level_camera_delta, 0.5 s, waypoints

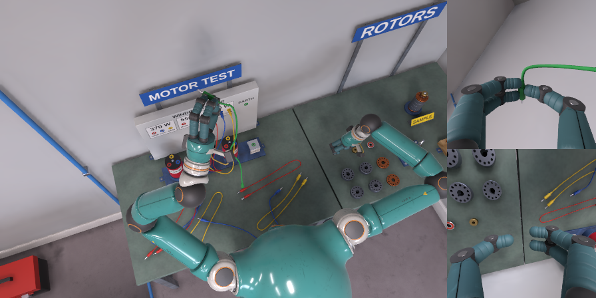R 414 1357 627, -22 98 3, -93 -20 -30, 23, tips 0 -20 129, 12 19 130, -12 19 130. L -58 632 424, 26 -67 69, 26 74 62, 4, tips 0 12 130, 12 -7 130, -12 -10 131. Base. Camera 1548, -5 90 43, 100 5 0

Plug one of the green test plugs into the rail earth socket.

R500500500500500500501t500500500i500501500m500501500 L466623495438475513496t500477482i500517489m500520487
